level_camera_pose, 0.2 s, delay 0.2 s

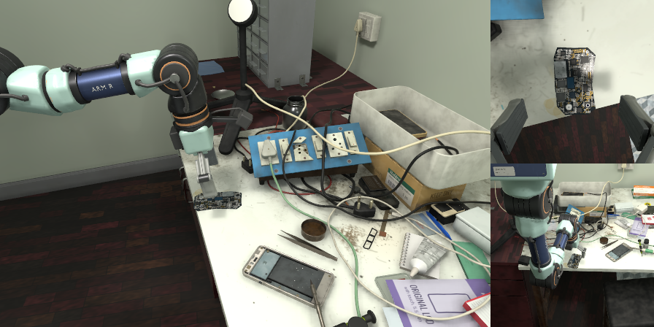R -77 420 573, 17 98 1, 5 0 -100, 96. Camera 475, -1 56 83, 100 2 0
R481605393517598501505500400096

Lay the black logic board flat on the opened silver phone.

R481606393517598501505500400072
